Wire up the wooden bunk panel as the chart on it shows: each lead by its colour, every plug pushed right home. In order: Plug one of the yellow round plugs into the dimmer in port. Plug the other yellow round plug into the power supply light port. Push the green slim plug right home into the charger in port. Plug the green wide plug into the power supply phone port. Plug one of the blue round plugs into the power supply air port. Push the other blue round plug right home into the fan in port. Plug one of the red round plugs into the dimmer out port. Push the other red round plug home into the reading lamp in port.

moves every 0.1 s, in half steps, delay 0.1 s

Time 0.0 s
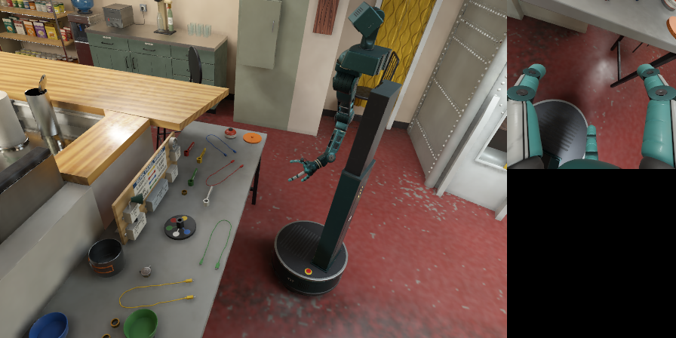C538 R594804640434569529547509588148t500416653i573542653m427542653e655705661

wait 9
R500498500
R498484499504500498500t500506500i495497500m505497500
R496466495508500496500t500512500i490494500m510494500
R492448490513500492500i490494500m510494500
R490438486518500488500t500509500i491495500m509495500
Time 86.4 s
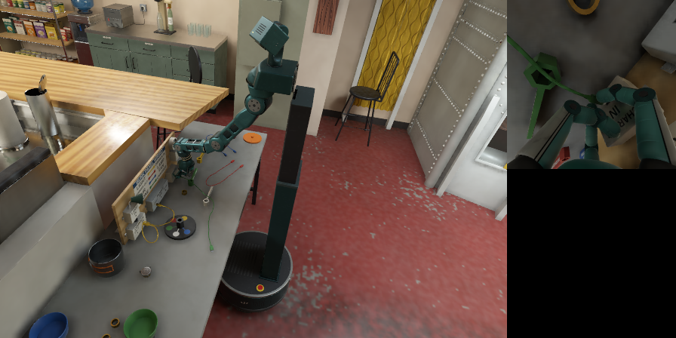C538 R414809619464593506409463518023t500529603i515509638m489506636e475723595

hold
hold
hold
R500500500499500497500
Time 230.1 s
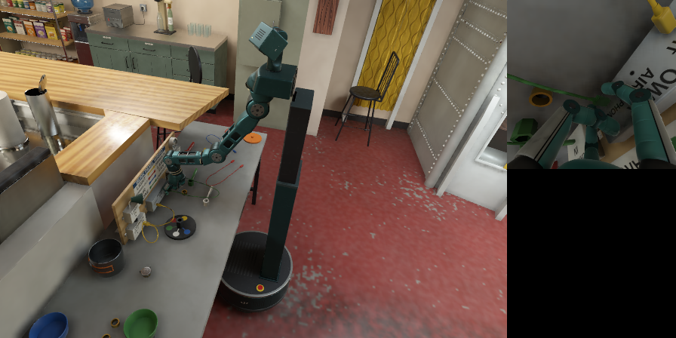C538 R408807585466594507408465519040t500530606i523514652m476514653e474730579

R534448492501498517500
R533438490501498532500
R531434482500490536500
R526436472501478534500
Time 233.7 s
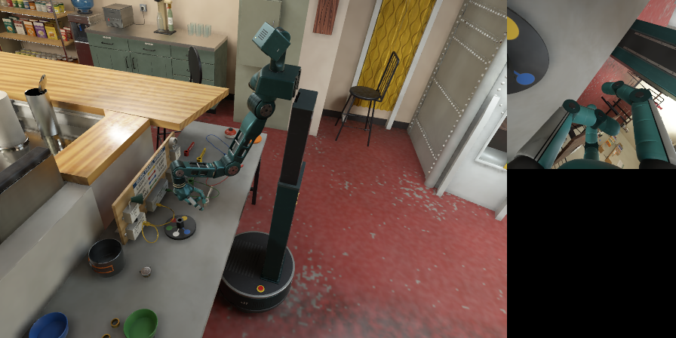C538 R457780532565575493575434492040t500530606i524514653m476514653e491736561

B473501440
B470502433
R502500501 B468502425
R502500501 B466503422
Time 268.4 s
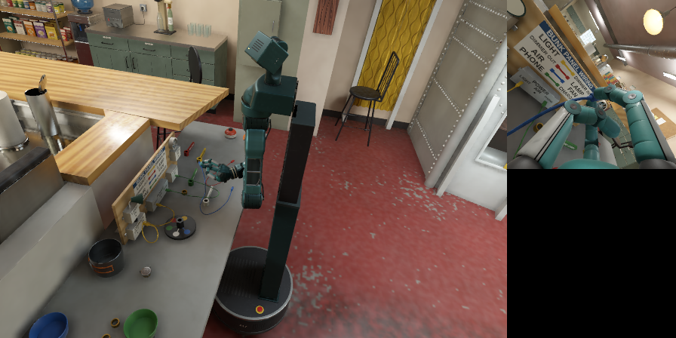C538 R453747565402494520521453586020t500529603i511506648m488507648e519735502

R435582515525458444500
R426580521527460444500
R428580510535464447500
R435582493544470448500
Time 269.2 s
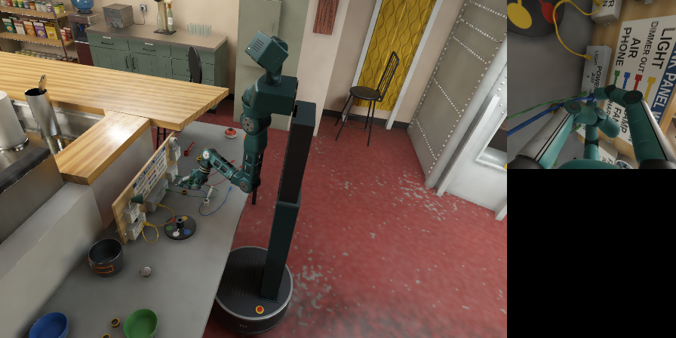C538 R427781566420560494445431546020t500529603i511506648m488507648e516743540

R450556500546490470500
R465544498535492480500
R484526499518496490500
hold
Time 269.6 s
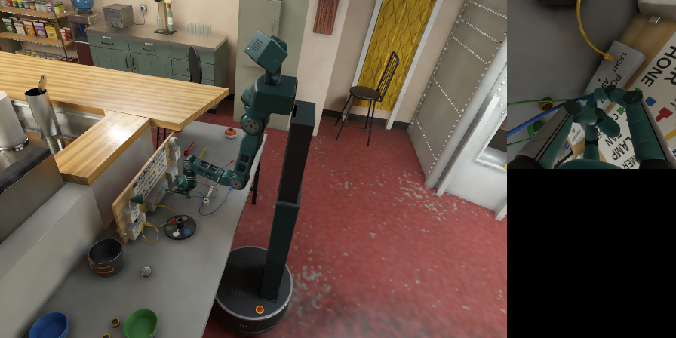C538 R416793567435575511427434518020t500529603i511506648m488507648e504742544

hold
R500500500500500500500
R500500500
R500502500
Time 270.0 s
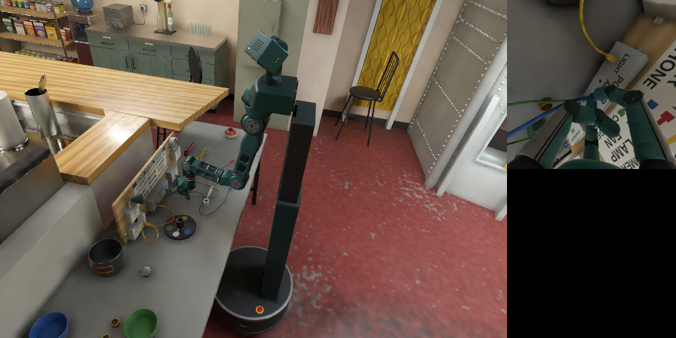C538 R416794567435575512426434516020t500529603i511506648m488507648e503742544

R500508500
R498514499503500499500
hold
hold
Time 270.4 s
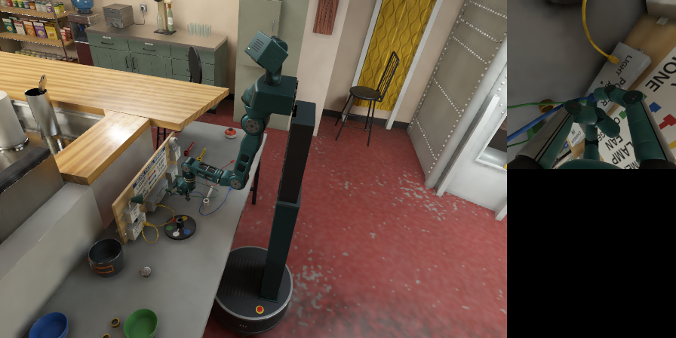C538 R416796567436575513426434515020t500529603i511506648m488507648e503742544

R500500500
hold
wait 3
R489522502501500503500
R479544503502500504500
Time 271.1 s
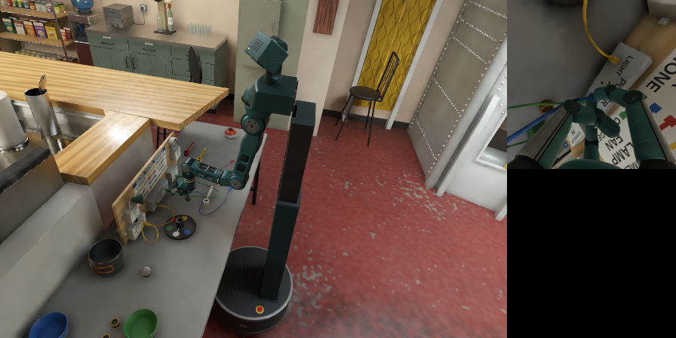C538 R415797567436575513426434515020t500529603i511506648m488507648e503742544

R473550504504500505500
R470540506504500505500
R472526506
R475512505
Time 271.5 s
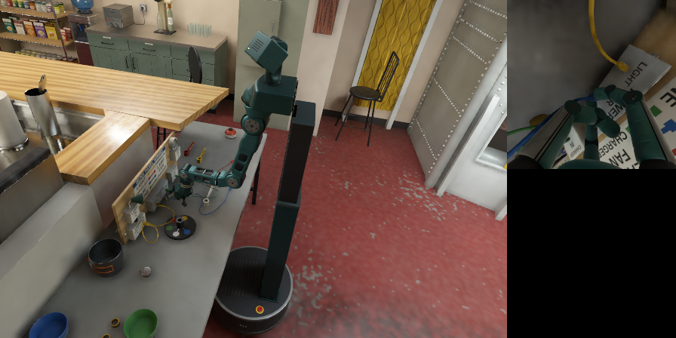C538 R409806568433573515428431514020t500529603i511506648m488507648e499742544

R481504504
R483500503
R486500503
R486498503
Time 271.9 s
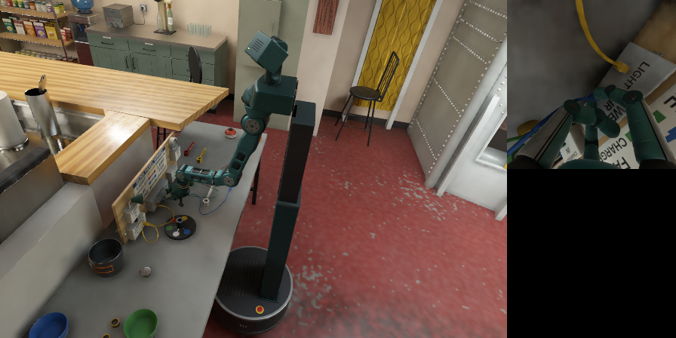C538 R405807569433573515429431513020t500529603i511506648m488507648e494740546

R483498503
R481498504
R478496505
R476496503
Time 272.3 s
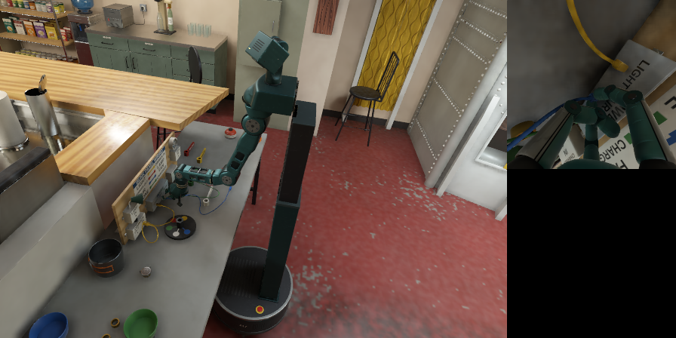C538 R404807570434573515428432514020t500529603i511506647m488507648e491739546

R473496504
R472496506
R475500505
R478500505t500500501
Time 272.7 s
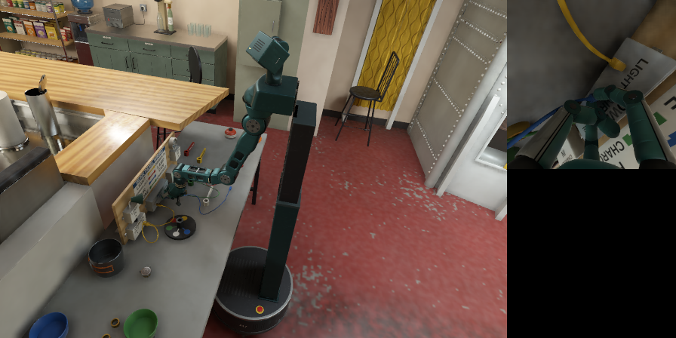C538 R402807570434574515428432514020t500529603i511506647m488507647e489739547

hold
R478496505t500501502
hold
R479496503
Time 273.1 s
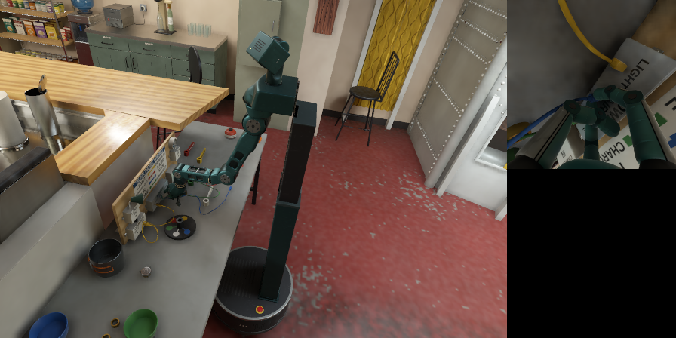C538 R402807570434573515428432514020t500529605i511506647m488507647e489739547

R482496502
R484498502
R490498501
R496498499
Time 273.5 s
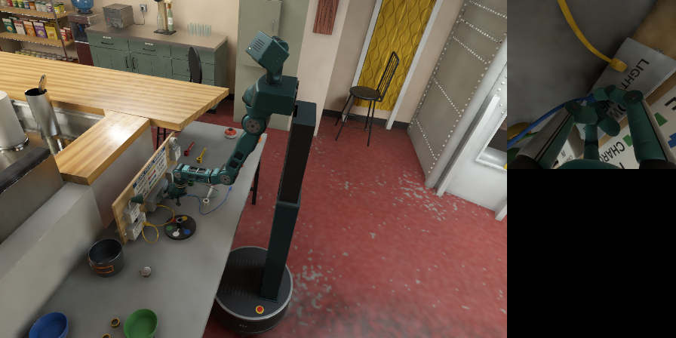C538 R402807570434573515428432514021t500530605i511506647m488507647e489739547

hold
R494498501
hold
hold
hold
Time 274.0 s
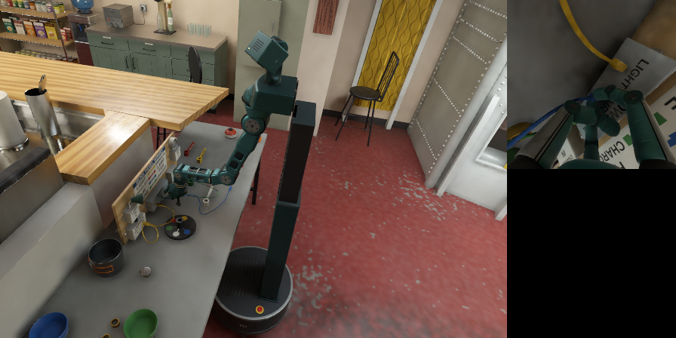C538 R402807570433573515428432514021t500530605i511506647m488507648e490739547

Rt500500501i507504499m493504499
Rt500499499
Rt500499498m493504499
Ri507504498m493504499
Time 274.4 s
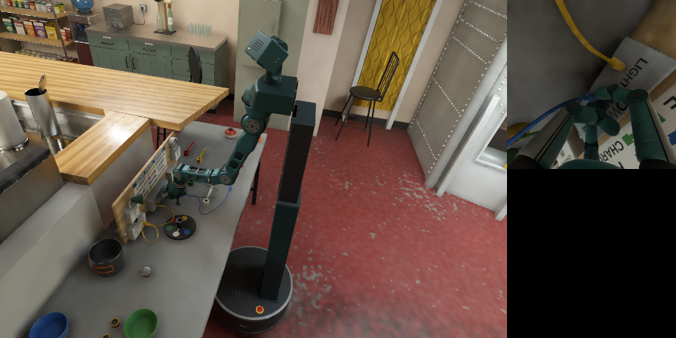C538 R401807570433573515429431513027t500529605i515509646m484509646e490739547

Ri510506503m491505503
Ri506504504m495503504
Rt500500501i501501504m499500504
Ri499499503m501499503
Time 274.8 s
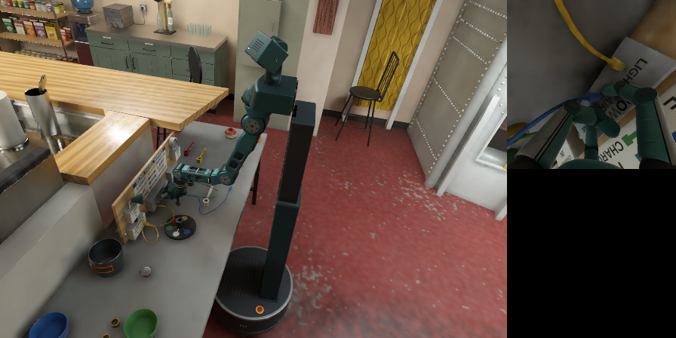C538 R402807570433573515429431513040t500529604i524514649m476514649e490739547

Rt500501502i500500503m500500503
Rt500501502
Rm500500501
Rt500500501
R503500499
R506496499
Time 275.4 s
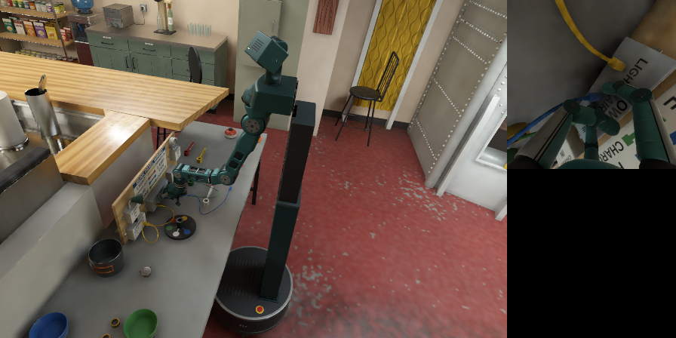C538 R402807570433573515429431513040t500530606i524514652m476514652e490739547

R511488498
R522474495
R535456494
R548438493500502500500
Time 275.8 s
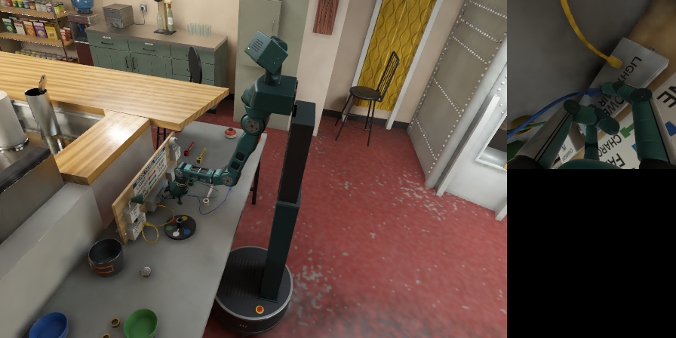C538 R405803569433573515428431513040t500529607i524514652m476514652e493740546

R557426494499504502500
R568426506499514502500
R576434524501526503500
R583450545499542504500
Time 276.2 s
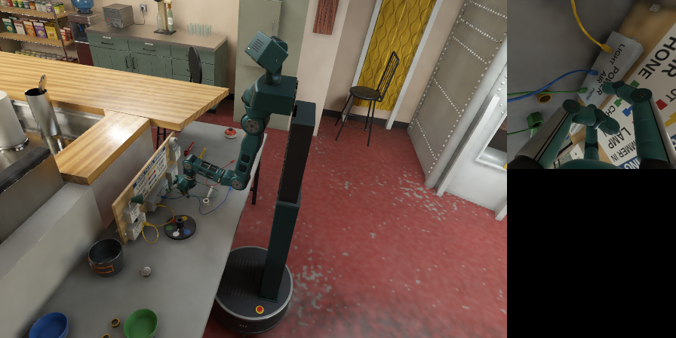C538 R418788570434572519430431519040t500530607i524514652m476514652e505743543

R588466563497556508500
R595482574496566507500
R598496577496570507500
R600510573495572504500
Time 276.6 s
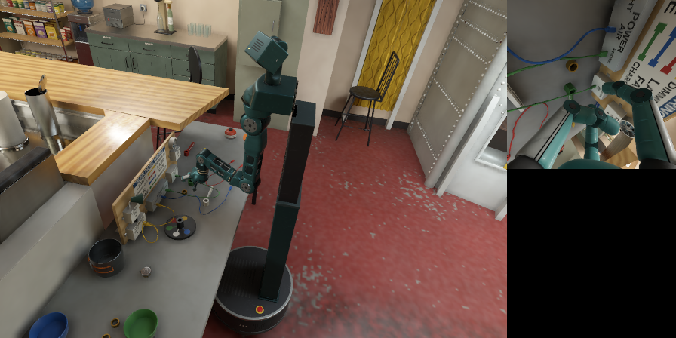C538 R437782584443570543446429546040t500530607i524514652m476514652e517743539

R602522567494572501500
R606534561494570498500
R609542553495568497500
R612548541496566495500
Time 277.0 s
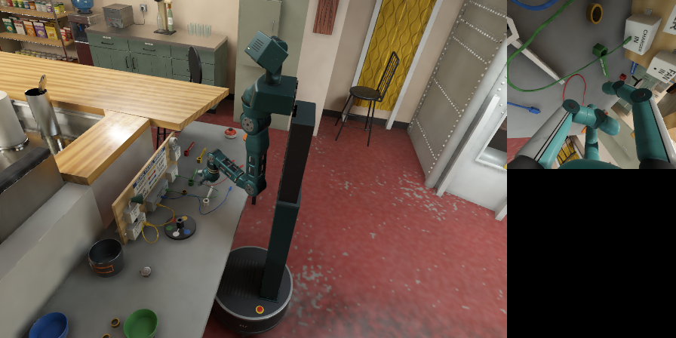C538 R459787598470572562477431569040t500530607i524514652m476514652e523743534

R613552532497564493500
R608550521496558492500
R598544512496550492500
R572534504497538493500
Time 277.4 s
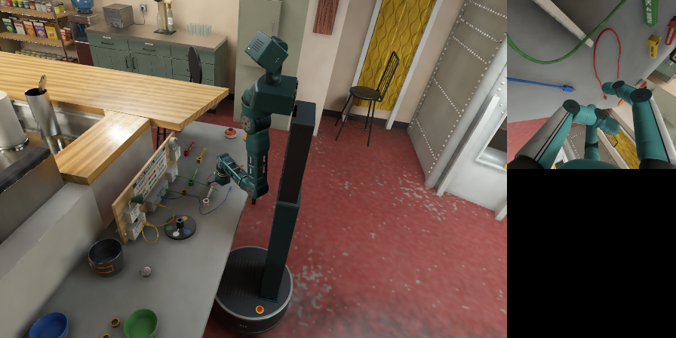C538 R483798604502575566506434575040t500530607i524514652m476514652e525742529

R548524500498526496500
R524512499
hold
R500498500501500498500
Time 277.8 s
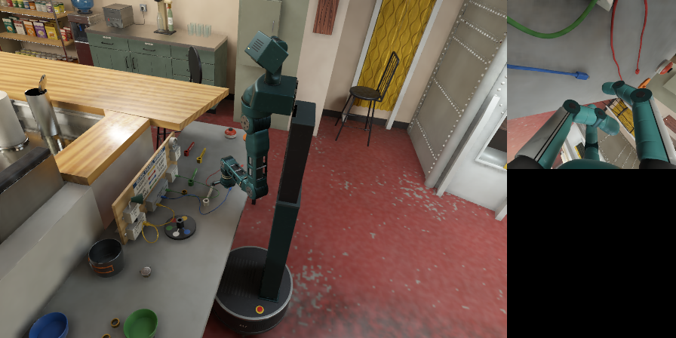C538 R493802604514576564516435574040t500529607i524514652m476514652e525742527

hold
hold
R500500500
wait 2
R494514501498500499500
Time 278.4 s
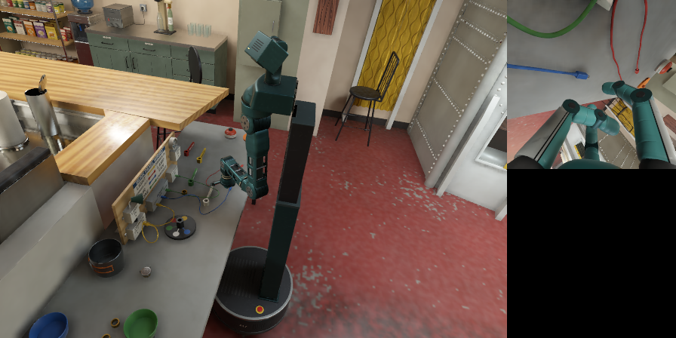C538 R492802604514576564516435574040t500530607i524514652m476514652e525742527

R489528502497500498500
R488542499
R493548496500500500500
R499546494502500501500
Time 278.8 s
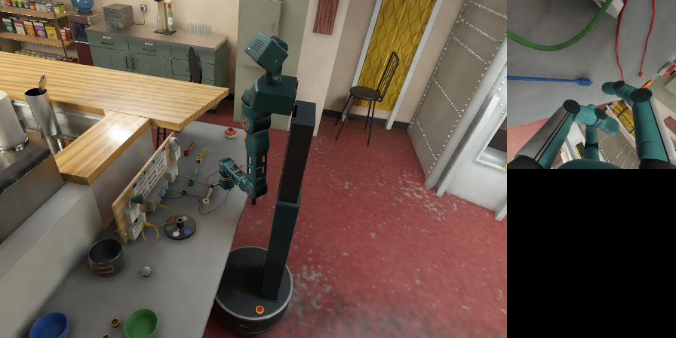C538 R491807604515576563515435575040t500530607i524514652m476514652e524742529

R502534497502500504500
R503522499
R503514499
R500508500
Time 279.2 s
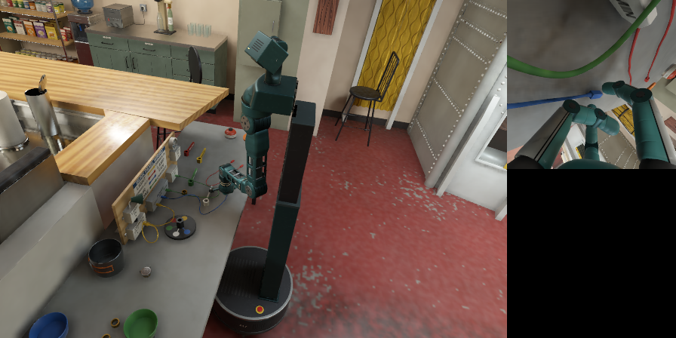C538 R491815604514576564516435574040t500529607i524514652m476514652e524742529

hold
R500500500
hold
hold
hold
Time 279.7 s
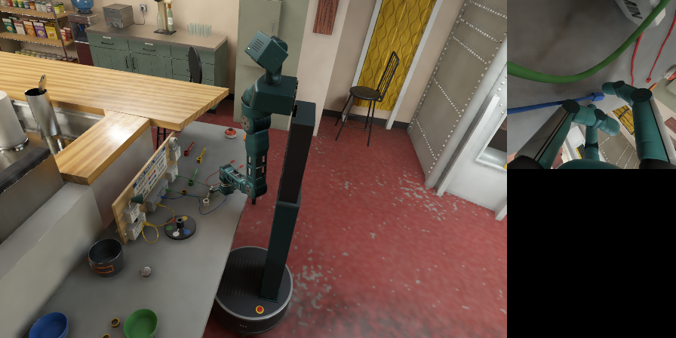C538 R491815604514576564516435574040t500530607i524514652m476514652e524742529

Ri493496501m507496501
Ri485491493m515491493
Ri485491493m515491493
Ri485491492m515491492
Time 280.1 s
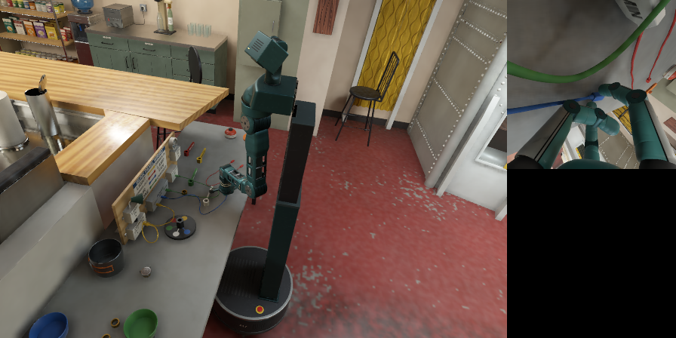C538 R491815604514576564516435574026t500530607i515509650m485509650e524742529

Ri486492491m514492491
Ri486492491m514492491
hold
Rt500500498
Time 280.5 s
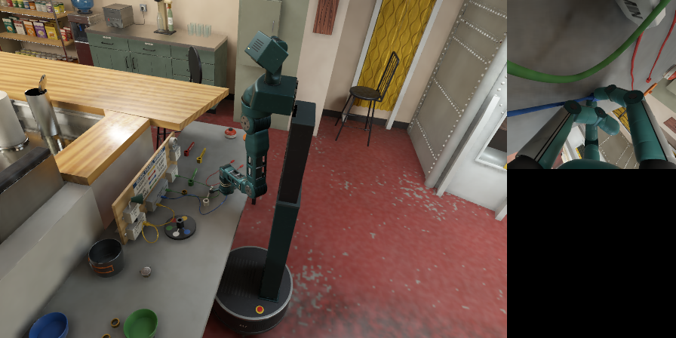C538 R491815604514576564516435574021t500529607i512507647m489507648e524742529

Rt500499497
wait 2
R499496502
R497488505498500499500
R496472507497498501500
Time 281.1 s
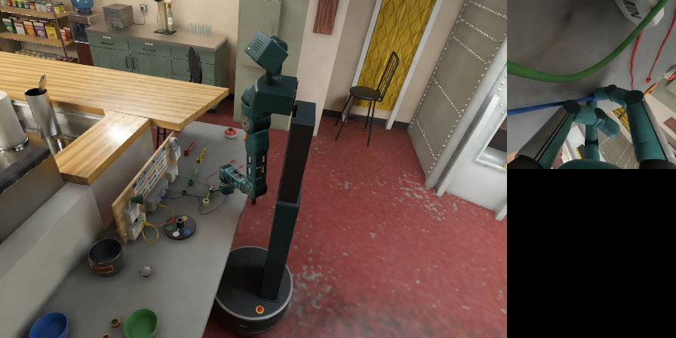C538 R491815604514576564516435574020t500529604i512507647m489507648e524743529

R494454508496496502500
R494428513492490512500
R495408516491484525500
R503396495504476541500
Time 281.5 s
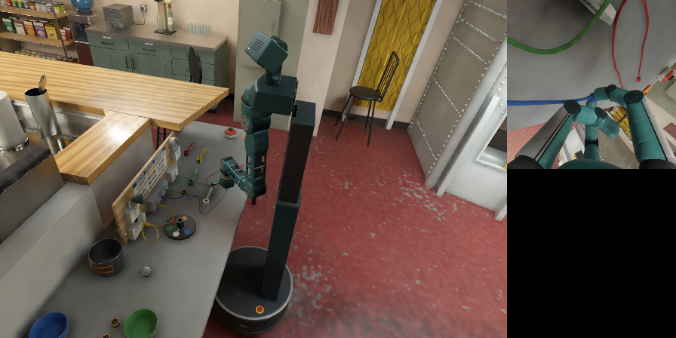C538 R489803606506579561516439578020t500528604i512507647m489507648e523743529

R510390471518470553500
R504382464529466555500
R492378473534464551500
R482380481539464543500
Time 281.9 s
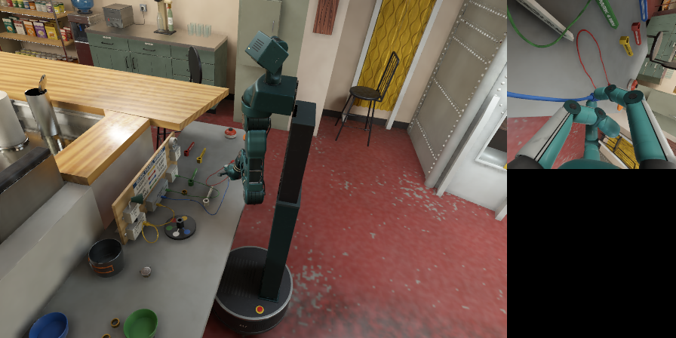C538 R489780601465566566521437574020t500529604i512507647m489507648e521739513

R477384487544466539500
R476392489547466534500
R479396488551466531500
R481398490554466526500
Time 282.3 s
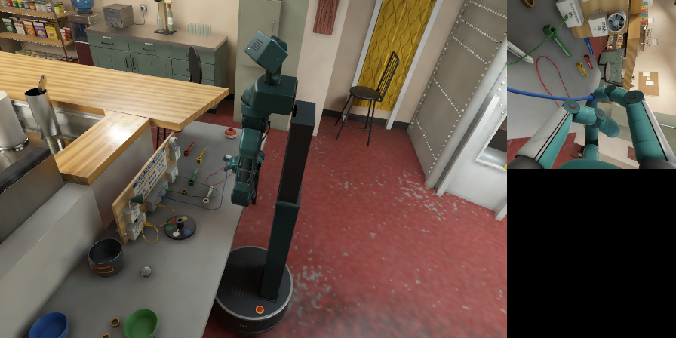C538 R484755599435532569523422558020t500529604i512507647m489507648e508737507

R480400494558466524500
R479404496562464519500
R478410497562462515500
R478416500562462507500
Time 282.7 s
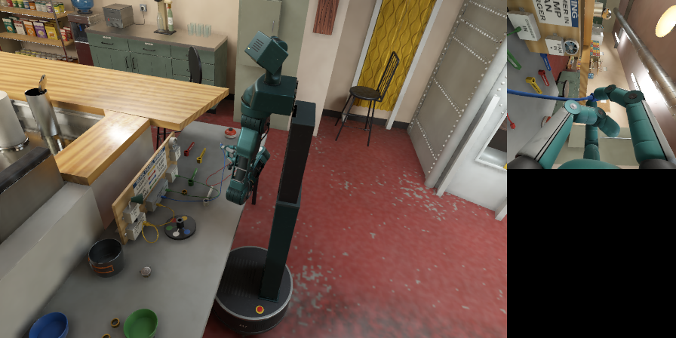C538 R479733596417494555525407528020t500528604i512507647m489507648e503738512

R476422503562460500500
R470434516559460494500
R462450532553462489500
R453472553541466482500
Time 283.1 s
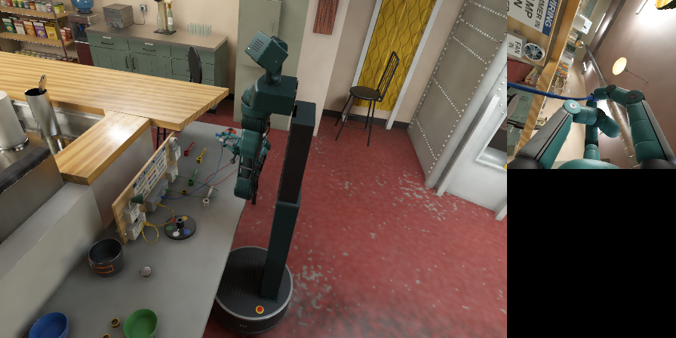C538 R473718597405478522521402492020t500529604i512507647m489507648e511742525

R443492568531472475500
R436516575516480472500
R431536579504488469500
R432554575492498466500
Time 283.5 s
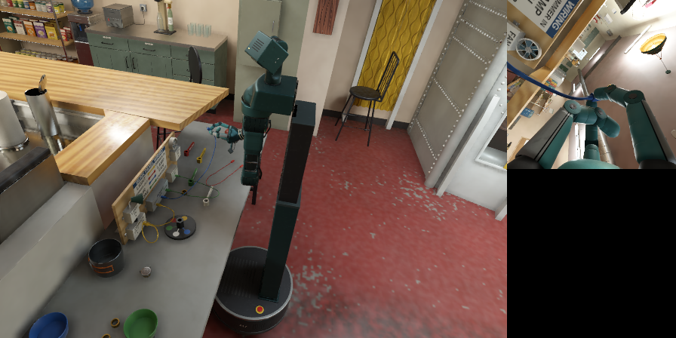C538 R460718611400492500508403477020t500528604i512507647m489507648e517743549

R433566569485504464500
R437576559482510462500
R440584554480512461500
R444592545478516457500
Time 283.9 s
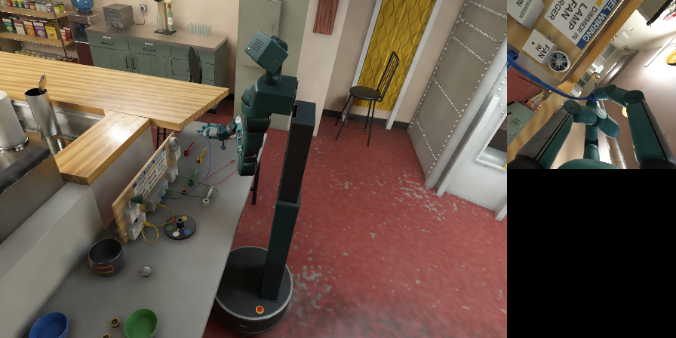C538 R446732624401517501483402486020t500528604i512507647m489507648e512740565

R447596537479518455500
R451600527481520449500
R452600521485520447500
R458594513488520449500
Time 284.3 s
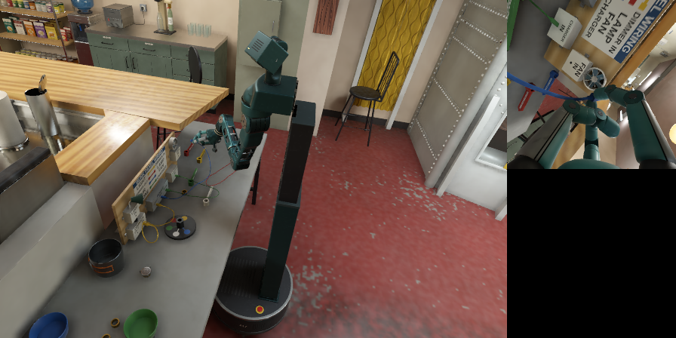C538 R436753632413548507452413503020t500529604i512507647m489507648e503736572

R464584507491518451500
R474562502495514461500
R486538500499510473500
R496520499500504486500
